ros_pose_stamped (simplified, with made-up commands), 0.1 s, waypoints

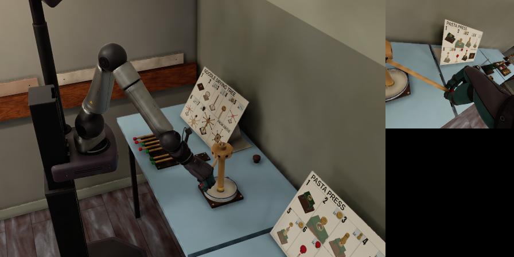R 439 -305 1001, 11 14 -98, 77 -63 0, 7, tips 14 37 125, 20 56 126, 3 61 125, -11 50 118, -28 66 109. Base. Camera 14 -1545 2115, 24 80 -55, 96 -30 0
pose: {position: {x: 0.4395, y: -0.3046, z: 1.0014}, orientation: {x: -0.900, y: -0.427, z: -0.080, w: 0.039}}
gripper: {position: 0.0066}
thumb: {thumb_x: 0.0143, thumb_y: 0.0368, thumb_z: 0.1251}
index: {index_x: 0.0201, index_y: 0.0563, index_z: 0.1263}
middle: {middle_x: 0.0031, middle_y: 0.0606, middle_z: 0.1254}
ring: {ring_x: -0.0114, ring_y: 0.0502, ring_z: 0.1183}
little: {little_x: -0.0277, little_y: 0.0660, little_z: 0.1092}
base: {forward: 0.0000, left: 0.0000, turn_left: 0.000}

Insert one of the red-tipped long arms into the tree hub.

pose: {position: {x: 0.4409, y: -0.3043, z: 1.0025}, orientation: {x: -0.901, y: -0.427, z: -0.075, w: 0.038}}
gripper: {position: 0.0000}
thumb: {thumb_x: 0.0143, thumb_y: 0.0529, thumb_z: 0.1194}
index: {index_x: 0.0202, index_y: 0.0479, index_z: 0.1236}
middle: {middle_x: 0.0039, middle_y: 0.0533, middle_z: 0.1223}
ring: {ring_x: -0.0114, ring_y: 0.0503, ring_z: 0.1185}
little: {little_x: -0.0276, little_y: 0.0665, little_z: 0.1091}
base: {forward: -0.0004, left: 0.0003, turn_left: 0.000}
